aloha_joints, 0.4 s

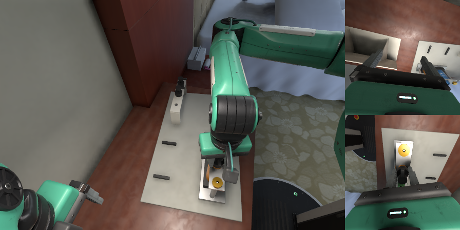R joints 87 19 -83 116 -90 96 169, 432 8 949, -1 0 -100, 95 31 -1, 31. L joints 97 39 -81 83 94 -104 45, 662 253 1062, 0 0 -100, 0 -100 0, 110. Torso joints 579. Camera 472 227 1414, 22 -59 -78, -96 -26 -7
[1.690, 0.689, -1.406, 1.453, 1.634, -1.820, 0.780, 1.00, 1.513, 0.332, -1.456, 2.030, -1.575, 1.678, 2.948, 0.28, 0.579]

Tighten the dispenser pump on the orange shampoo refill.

[1.690, 0.689, -1.406, 1.453, 1.634, -1.820, 0.780, 1.00, 1.511, 0.331, -1.456, 2.025, -1.564, 1.683, 2.945, 0.40, 0.579]
